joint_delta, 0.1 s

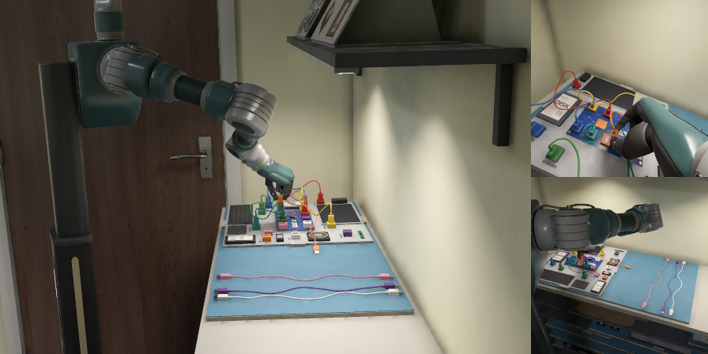R joints 71 47 -110 118 15 -64 128, 496 -81 103, 14 34 -93, 93 -37 0, 4, tips 15 34 124, 16 59 125, 7 46 63, -10 42 56, -22 41 51. Torso joints 855. Camera -222 -1780 593, 36 91 -23, 93 -37 -3

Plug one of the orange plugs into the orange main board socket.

R484496499485484510506496t502517494i503484494m500500500r500500500l501499500
